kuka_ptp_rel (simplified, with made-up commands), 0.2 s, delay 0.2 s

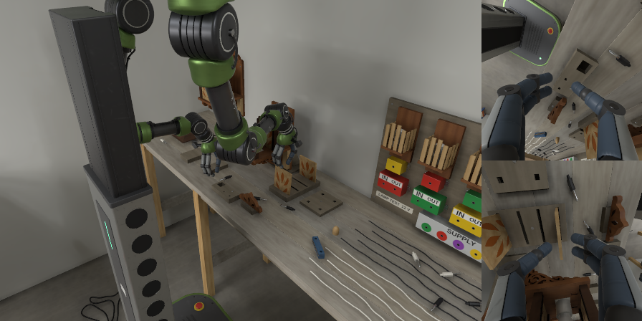R joints -29 16 76 -18 -62 -147, 551 14 958, -11 0 -99, -99 -1 11, 29, tips 0 -24 145, 12 22 147, -12 22 147. L joints -1 -29 112 -7 -50 -150, 324 201 915, -4 -21 -98, 92 38 -12, 29, tips 0 24 146, 12 -22 146, -12 -22 146. Torso joints 824. Base. Camera -337 -934 1711, 50 71 -50, 81 -59 -3

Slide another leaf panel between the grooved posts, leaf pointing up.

R: PTP_REL {A1 0.05, A2 0.41, A3 -3.44, A4 -0.53, A5 2.89, A6 1.04}
R: GRIP(18.5)
R: SET_thumb({thumb_x 0.0, thumb_y 1.5, thumb_z 0.0})
R: SET_index({index_x 0.0, index_y -1.6, index_z 0.0})
R: SET_middle({middle_x 0.0, middle_y -1.6, middle_z 0.1})
L: GRIP(29.0)
